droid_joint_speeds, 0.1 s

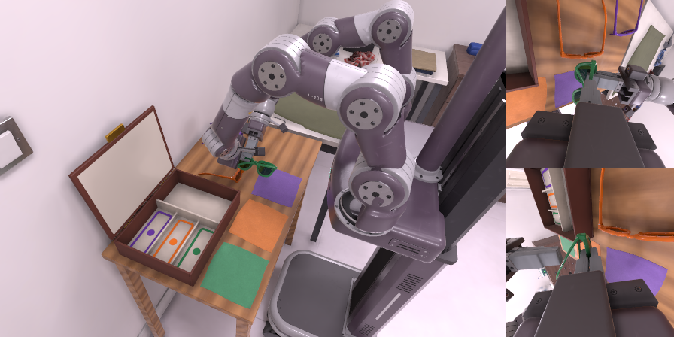R joints 3 22 79 53 66 54 -64, 424 -41 112, 1 75 -67, 11 -66 -74, 6. L joints -6 25 48 83 70 43 -55, 431 4 158, 1 -65 -76, 0 -76 65, 0. Torso joints 741. Base. Camera 160 667 813, 23 -67 -70, -93 -37 5

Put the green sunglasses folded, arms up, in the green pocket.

[0.00, 0.00, 0.00, 0.00, 0.00, 0.00, 0.00, 0.95, -0.09, 0.02, 0.11, -0.03, 0.18, -0.06, -0.13, 1.00, 0.000, 0.000, 0.000, 0.00]
